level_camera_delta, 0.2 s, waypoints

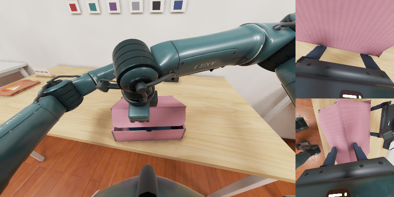R -22 244 241, -1 90 44, -3 -44 90, 52. L -54 347 456, -1 100 -1, -100 -1 -4, 106. Base. Head 0 38. Camera 1187, 0 62 79, 100 0 0

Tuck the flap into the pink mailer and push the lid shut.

R500503502513500500496 L500500500500500500500 B500500500 E500501
